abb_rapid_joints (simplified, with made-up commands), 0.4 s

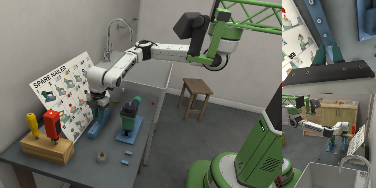R joints 13 82 -98 100 81 -83 5, 805 280 77, 0 0 -100, -99 10 0, 23. Torso joints 400. Base. Camera 465 900 657, 19 -83 -52, -95 -29 11
MoveAbsJ [12.7,82.4,-98.4,100.3,80.9,-83.0,4.8], v10, fine, tool0;
g_MoveTo 23.1;
Set_torso [400.1];
Set_base [0.0,0.0,0.0];

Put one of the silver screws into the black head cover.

MoveAbsJ [12.4,80.9,-99.8,99.7,79.0,-82.2,4.8], v50, fine, tool0;
